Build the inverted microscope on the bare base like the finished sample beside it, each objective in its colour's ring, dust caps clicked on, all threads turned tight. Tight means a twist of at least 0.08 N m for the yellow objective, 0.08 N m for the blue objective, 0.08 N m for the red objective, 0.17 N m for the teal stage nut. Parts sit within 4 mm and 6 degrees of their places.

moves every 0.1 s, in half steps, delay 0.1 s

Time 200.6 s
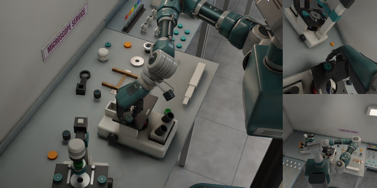C548 R503759459498600501406499465012t506527624i527564626m506545569r490542562l478541556e542703549

Rt509514498i494486496
Rt513516497i491483494
Rt515511498i492486495
Rt515512498
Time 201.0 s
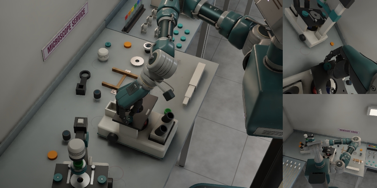C548 R502759459498600501406499465002t504534624i529558626m506545569r490542562l478541556e542703549

Rt515513497
Rt514514495i494485493
Rt514516494i493484492
Rt514517494
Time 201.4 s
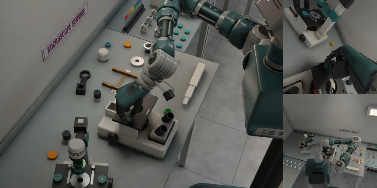C548 R502759459498600501406498465006t507531625i526559626m506545569r490542562l478541556e542703549

Rt513519494i496482493
Rt511520493i498481493
Rt508520493
Rt502500499i498500499
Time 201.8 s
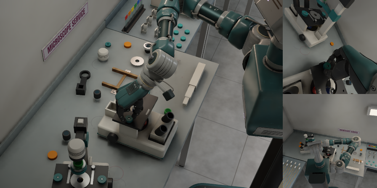C548 R502759460498600501406499465009t516529625i518562626m506545569r490542562l478541556e542703549

Rt500496500i500503500
Rt499496500i500504500
Rt495497500i503503500
Rt489500500i509500500
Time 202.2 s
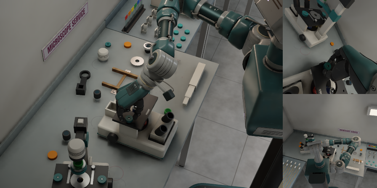C548 R502759459498600501406499465014t518526625i515565626m507545569r490542562l478541556e542703549

Rt485504500i513496500
Rt487507500i512493500
Rt495509499i505492499
Rt505513498i497488497
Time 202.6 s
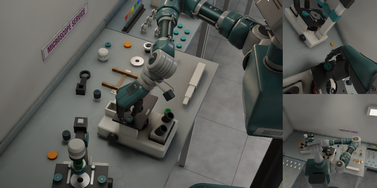C548 R502759459498600501406499465010t503529625i529562626m506545569r490542562l478541556e542703549

Rt512516497i492484495
Rt515511498
Ri493487495
Rt515511497
